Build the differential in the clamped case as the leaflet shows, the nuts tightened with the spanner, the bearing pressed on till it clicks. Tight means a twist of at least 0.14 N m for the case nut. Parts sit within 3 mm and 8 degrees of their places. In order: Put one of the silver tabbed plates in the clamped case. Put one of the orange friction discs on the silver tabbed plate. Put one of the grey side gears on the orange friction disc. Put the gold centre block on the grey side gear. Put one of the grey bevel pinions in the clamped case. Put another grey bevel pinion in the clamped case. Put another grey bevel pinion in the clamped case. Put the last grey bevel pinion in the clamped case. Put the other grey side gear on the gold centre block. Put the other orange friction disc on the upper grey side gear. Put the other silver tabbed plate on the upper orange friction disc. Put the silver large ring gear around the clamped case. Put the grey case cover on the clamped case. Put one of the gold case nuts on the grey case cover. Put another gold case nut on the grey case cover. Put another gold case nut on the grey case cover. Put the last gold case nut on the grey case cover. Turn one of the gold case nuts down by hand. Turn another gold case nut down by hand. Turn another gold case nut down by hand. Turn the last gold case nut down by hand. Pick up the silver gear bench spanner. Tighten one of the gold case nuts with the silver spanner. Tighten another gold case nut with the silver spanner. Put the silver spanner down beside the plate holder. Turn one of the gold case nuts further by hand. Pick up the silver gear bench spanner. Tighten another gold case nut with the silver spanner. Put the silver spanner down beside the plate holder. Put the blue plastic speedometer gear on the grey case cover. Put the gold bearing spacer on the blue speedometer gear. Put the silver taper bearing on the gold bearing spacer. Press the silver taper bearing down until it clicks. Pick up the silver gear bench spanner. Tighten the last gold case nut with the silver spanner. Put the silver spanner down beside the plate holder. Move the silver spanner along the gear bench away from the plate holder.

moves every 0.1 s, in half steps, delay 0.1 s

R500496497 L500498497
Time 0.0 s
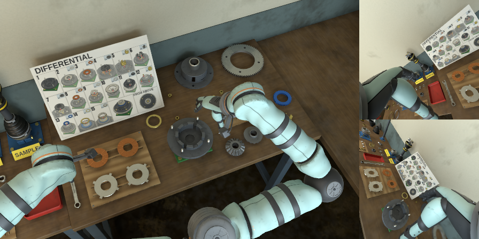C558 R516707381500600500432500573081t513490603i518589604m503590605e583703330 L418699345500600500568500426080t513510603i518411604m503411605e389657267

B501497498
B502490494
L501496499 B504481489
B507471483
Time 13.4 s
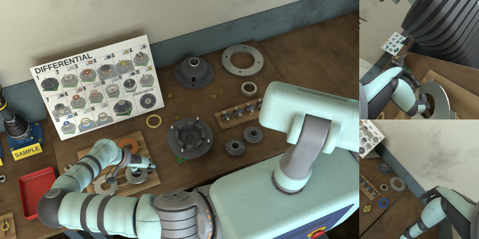C558 R632681427500600499465501594061t513489603i513589604m505537563e668646339 L465784378509600501402510485008t515476591i515447591m505463555e419702320

L555426534500492494500e499470525
L562420539502492493500e501468531
L564422542500492492500e504472534
L568430543502492490500
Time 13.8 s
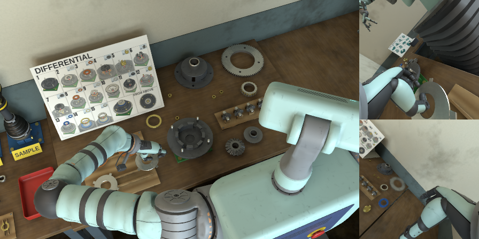C558 R632681427500600499465501594061t513489603i513589604m505537563e668647339 L477769386514599503403514479008t515476591i515447591m505463555e420695326

L574448547502492490500
L581468551503490489500
L588486556503488489500
L586496557503488489500e536518570
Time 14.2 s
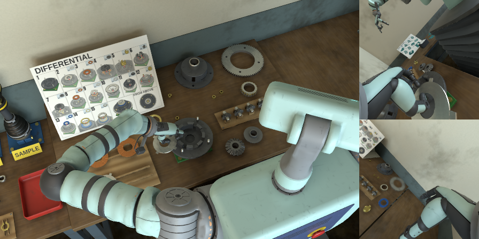C558 R632681427500600499465501594061t513489603i513589604m505537563e668647339 L494759398521598505406521473008t515476591i515447591m505463555e424697338

L583500554505490490500
L567508542505492493500
L537522523503494495500
R499496496 L514522506
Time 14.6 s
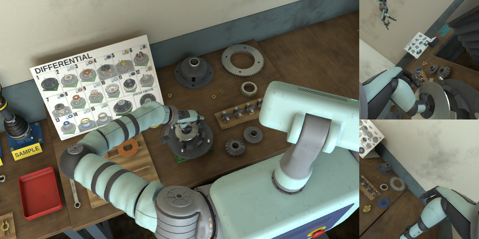C558 R632681427500600499465501594061t513489603i513589604m505537563e668647338 L510761408526596508410528467008t515476591i515447591m505463555e431701349

L501510499
hold
hold
hold
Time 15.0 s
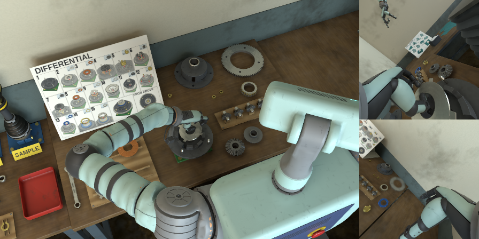C558 R632681427500600499465501594061t513489603i513589604m505537563e668647338 L511764409527596509410529467008t515476591i515447591m505463555e432703349

hold
hold
hold
L497498497
hold
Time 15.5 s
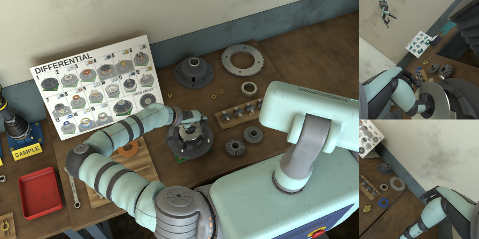C558 R632681427500600499465501594061t513489603i513589604m505537563e668647338 L511764409527596509410529467008t515476591i515447591m505463555e432703349

L497496497
hold
hold
L499508499503494497500
L497520497507490493500
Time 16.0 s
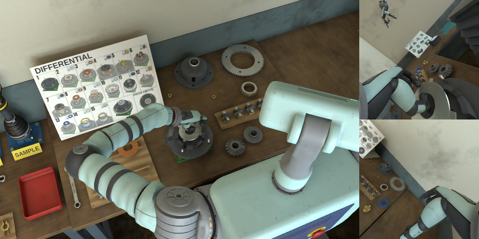C558 R632681427500600499465501594061t513489603i513589604m505537563e668647338 L511764409527596510410529466008t515476591i515447591m505463555e431704348

L496526496507488493500
L496528496509488495500
L499526496
L500520497501498499500
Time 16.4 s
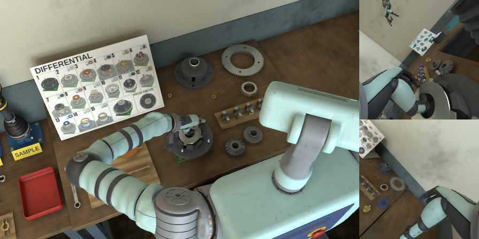C558 R632681427500600499465501594061t513489603i513589604m505537563e668647338 L510770409531594517415535461008t515476591i515447591m505463555e431711344

L499518499
L499514499
L499506499
hold
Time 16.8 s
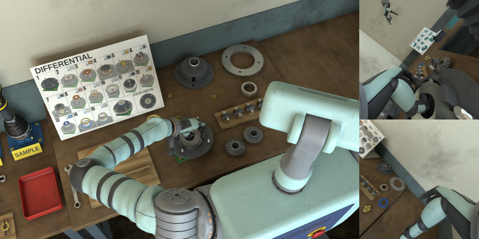C558 R632681427500600499465501594061t513489603i513589604m505537563e668647339 L510774409531593517415535461008t514476591i515447591m505463555e432714343

hold
L500498497i500502499
Lt500499500i500501500
Lt500501500i500499500
Lt500502500
Lt500502500i500497500
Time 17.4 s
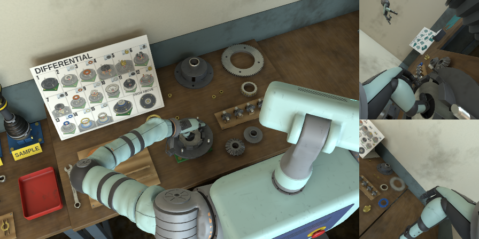C558 R632681427500600499465501594061t513489603i513589604m505537563e668647339 L511775409531594517415535461009t514477591i515446592m505463555e432714343

Lt500503500i500497500
Lt499505500i499494500m500500502
Lt499503500m500500504
Lm500500505
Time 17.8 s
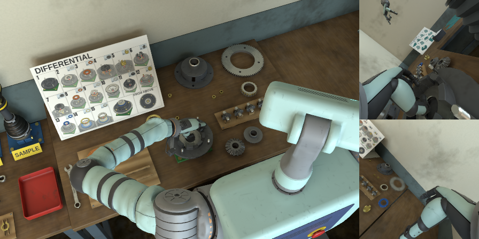C558 R632681427500600499465501594061t513489603i513589604m505537563e668647339 L511775409531594517415535461016t514481591i514442592m505464556e432714343

Lm500500504
Lm500500503
hold
hold
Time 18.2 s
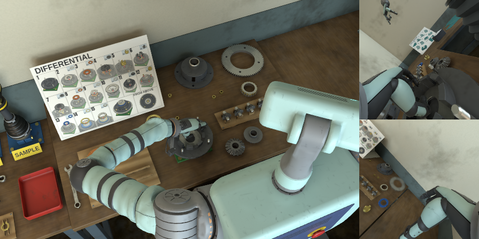C558 R632681427500600499465501594061t513489603i513589604m505537563e668647339 L511775409531594517415535461017t513482591i514440592m505464562e432714344

L499484499m500500501
L499470499e493472507
L499458499e490462509
L496452496e487460504
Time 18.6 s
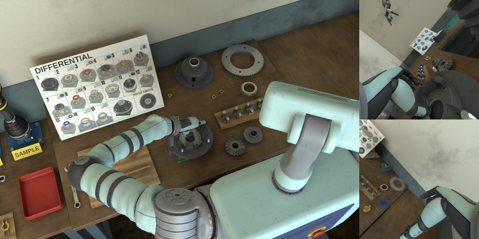C558 R632681427500600499465501594061t513489603i513589604m505537563e668647339 L510769409531594517415535461017t513482591i514440592m505464562e431709345

L472454496497502503500
L445464496495504507500
L420480494495504510500
L405492493495504510500
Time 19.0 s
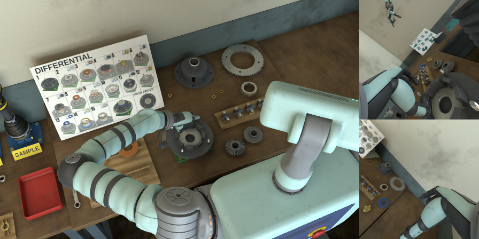C558 R632681427500600499465501594061t513489603i513589604m505537563e668647339 L499762408527595514413530461017t513482591i514439592m505464562e426702340

L403498493494504511500
L403502493492504512500e486482478
L405514493494504511500e490488482
L410528495494504511500
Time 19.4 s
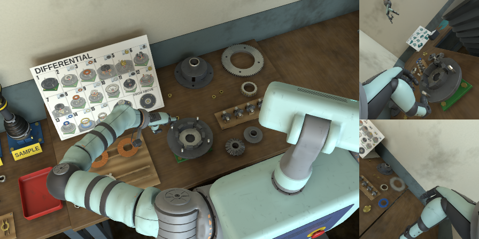C558 R632681427500600499465501594061t513489603i513589604m505537563e668647339 L478764407519598509410521463017t513482591i514439592m505464562e423700334

L417542494494504511500
L422554494495504512500
L428558495497504511500
L434552495497502508500
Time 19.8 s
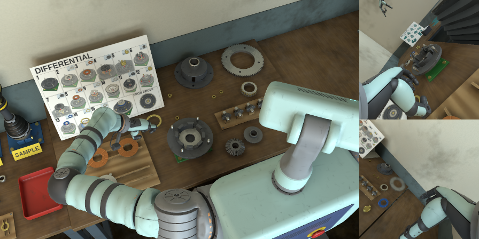C558 R632681427500600499465501594061t513489603i513589604m505537563e668647339 L460775406512599505407513465017t513482591i514439592m505464562e424705333

L451538496497502508500
L468524497
L487510498
hold
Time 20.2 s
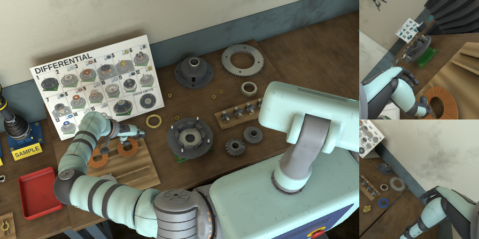C558 R632681427500600499465501594061t513489603i513589604m505537563e668647338 L452782406509600503407509466017t513482591i514439592m505464562e425708334

hold
hold
hold
hold
L500508497
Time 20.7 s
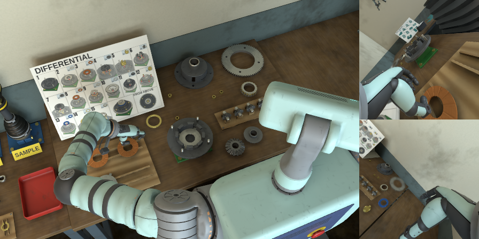C558 R632681427500600499465501594061t513489603i513589604m505537563e668647338 L452782406509600503407509466017t513482591i514439592m505464562e425708334

L500518497
L500522497
L500522497
L500520497
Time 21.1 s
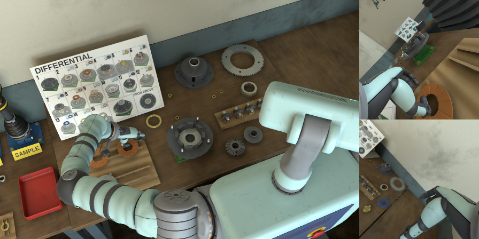C558 R632681427500600499465501594061t513489603i513589604m505537563e668647338 L452787406509600503407509466017t513482591i514439592m505464562e427712335

L501514499
L501506499
hold
L499498499
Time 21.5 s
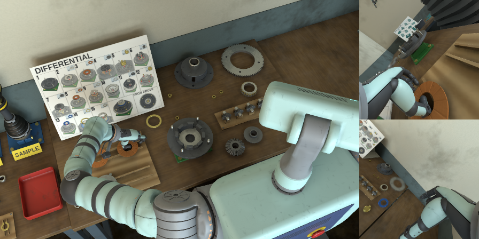C558 R632681427500600499465501594061t513489603i513589604m505537563e668647338 L452789406509600503407509466017t513482591i514439592m505464562e428713335

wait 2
Lt501497500i501503500
Lt501495500i501505500
hold
Li500505500
Lt500498500i500505500
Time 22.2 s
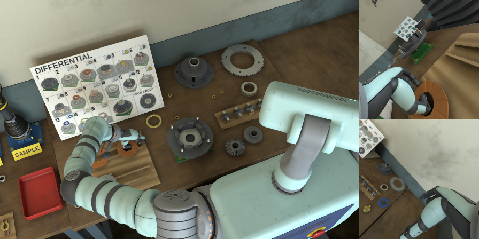C558 R632681427500600499465501594061t513489603i513589604m505537563e668647338 L452789406509600503407509466011t514478591i515444592m505464562e428713335

Lt500498500i500505500
Lt500501499i500501499
Lt500498498i501503498m500500498
Lt500496497i501504497m500500497
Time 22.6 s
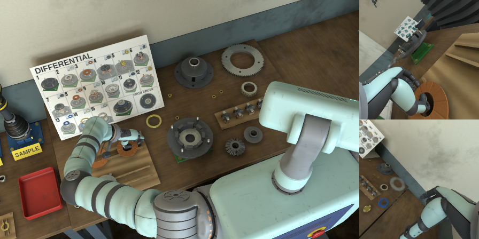C558 R632681427500600499465501594061t513489603i513589604m505537563e668647338 L452789406509600503407509466010t514478591i515447592m505464562e428713335

Lt500496498
Lt501495499i501505499m500500497
Lt500496499m500500497
hold
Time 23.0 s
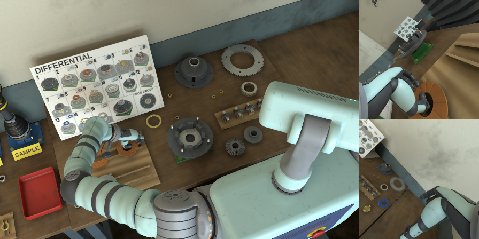C558 R632681427500600499465501594061t513489603i513589604m505537563e668647338 L452789406509600503407509466007t515476590i515448591m505464559e428713335

L500498497i500505498m500500497
L500488497t500498499i500504499
L504474499
L523456501501500499500
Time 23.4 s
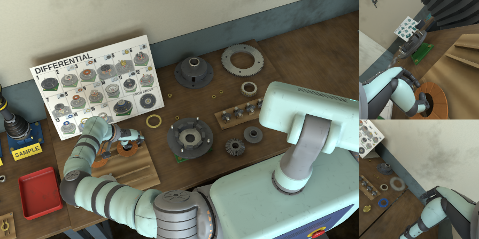C558 R632681427500600499465501594061t513489603i513589604m505537563e668647339 L452788405508600503407509466007t514476590i515448592m505464555e427712335

L543442500502500496500
L561432499502500493500
L572424503502500493500
L576420504502500493500
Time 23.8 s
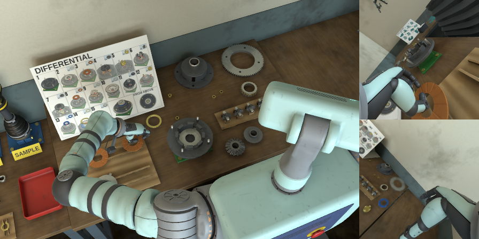C558 R632681427500600499465501594061t513489603i513589604m505537563e668647338 L463775406511599505407512466007t514476590i515448592m505464555e424705333

L579424504502500490500
L586440503503500489500
L596458502503500489500
L602476503503500489500e516500536
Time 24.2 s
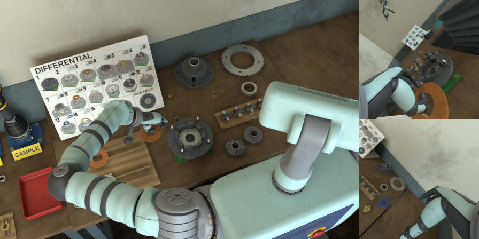C558 R632681427500600499465501594061t513489603i513589604m505537563e668647339 L481761407517598507408519466007t514476590i515448592m505464555e424701336

L605492503503500489500
L603498504505500490500
L596502502505500490500
L564514499
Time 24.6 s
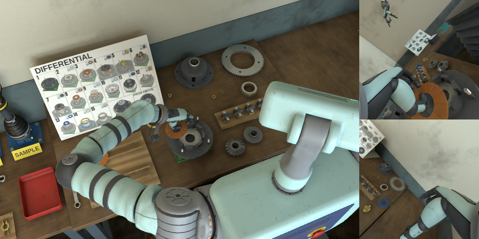C558 R632681427500600499465501594061t513489603i513589604m505537563e668647339 L504760409525596509410526466007t514476590i515448592m505464555e430703345

L528524499502500496500
L509516498
L500504497
hold
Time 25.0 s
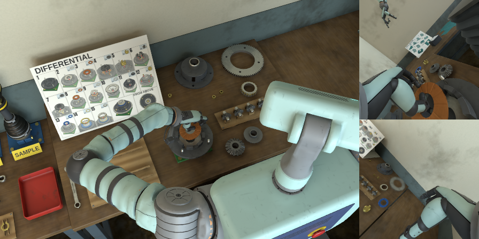C558 R632681427500600499465501594061t513489603i513589604m505537563e668647338 L511763409527596510410529467007t514476590i515448592m505464555e432707347

hold
hold
L499508496503500497500
L497520494507500493500
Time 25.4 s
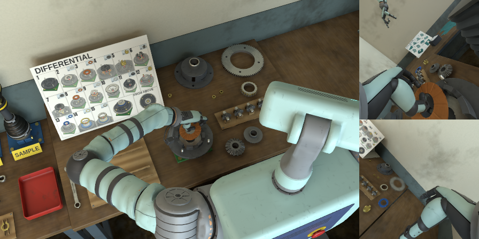C558 R632681427500600499465501594061t513489603i513589604m505537563e668647338 L511765409528595511411530467007t514476590i515448592m505464555e432708346

L495526494509498492500
L495526494506498492500
L499524496
L500522497
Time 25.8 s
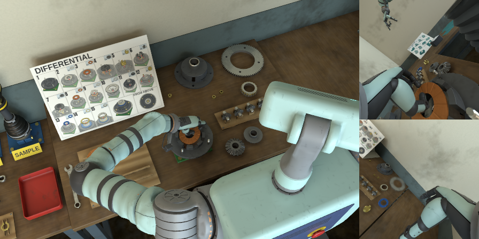C558 R632681427500600499465501594061t513489603i513589604m505537563e668647338 L510771408533593515413536468007t514476590i515448592m505464555e433717342

L500518497
L499514499
L499506499
hold
